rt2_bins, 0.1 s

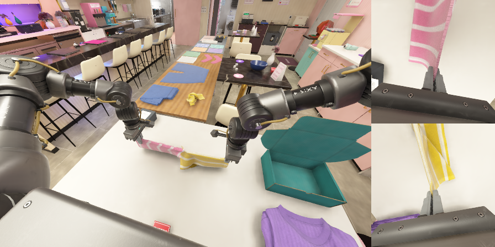R 447 -87 167, 0 1 -100, 100 -2 0, 3. L 455 358 140, 0 0 -100, -100 1 0, 3. Base. Head 15 45. Camera 129 21 675, 68 18 -71, 26 -97 0

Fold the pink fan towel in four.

0 121 128 122 128 128 128 255 121 128 122 128 128 128 255 128 128 128 128 128
